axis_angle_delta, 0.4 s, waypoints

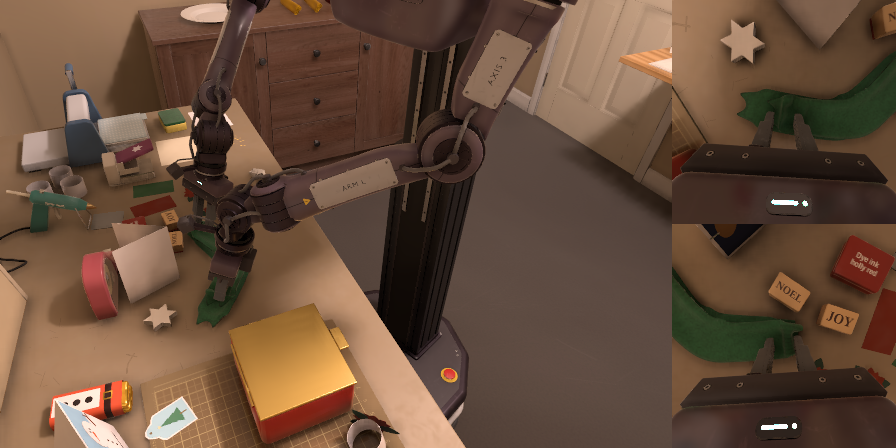R 333 -308 32, 27 -2 -96, 12 -99 6, 28. L 421 -109 32, 18 -20 -96, -78 -62 -2, 28. Base. Camera 749 505 747, -56 -53 -64, -70 71 2

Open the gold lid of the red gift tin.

right position: 1.0 4.6 3.8; rotation: -0.12 0.05 0.99 19.3; gripper: 4.4
left position: -2.8 5.3 5.0; rotation: -0.39 -0.76 -0.52 11.4; gripper: 3.2
